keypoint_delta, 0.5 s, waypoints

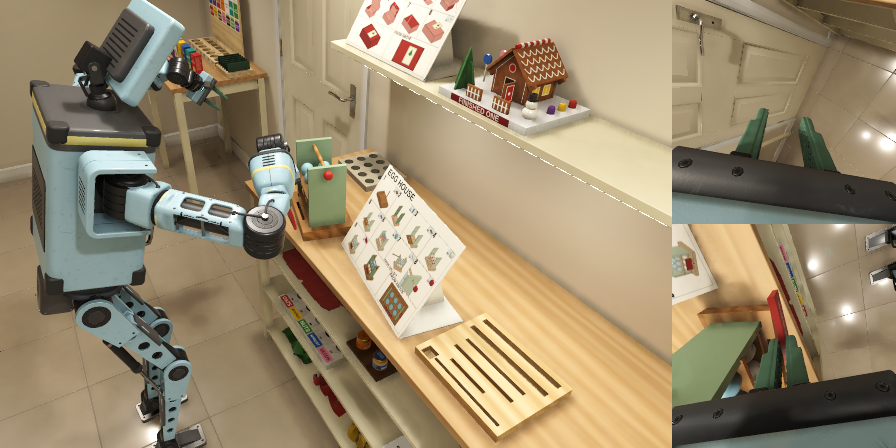R -138 837 1282, 14 97 18, -92 19 -33, 7. L -428 750 1840, 54 72 44, -56 70 -44, 38. Base. Camera 999, 1 58 81, 100 -1 0

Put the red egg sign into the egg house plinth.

R427517616530493485542495495 L499500500502500500502500500 B500500500
